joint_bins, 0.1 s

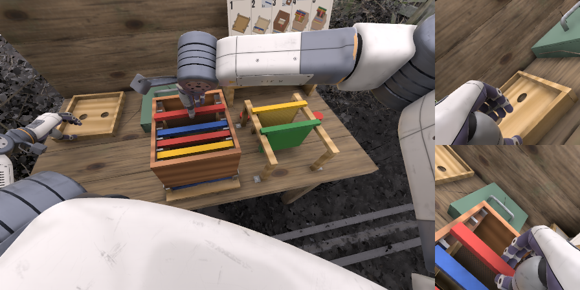R joints 103 -4 -93 99 -112 69 -108, 422 211 224, -1 0 -100, 78 63 0, 15, tips 15 31 125, 20 61 126, 5 60 125, -13 57 122, -27 57 109. L joints -33 35 63 94 87 -54 -46, 318 682 67, 42 7 -91, -89 -14 -43, 37, tips 15 -21 125, 21 -72 125, 4 -73 125, -12 -73 122, -28 -75 110. Torso joints 653. Base. Head 19 57. Camera 117 22 572, 52 17 -84, 32 -95 0

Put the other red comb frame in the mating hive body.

123 128 128 128 123 129 127 0 128 128 128 128 128 128 128 128 128 128 128 128 128 128 128 128 128 128 128 128 128 128 98 128 128 128 128 128 128 128 128 128 128 128 128 128 128 128 129 128 128 128 128 128
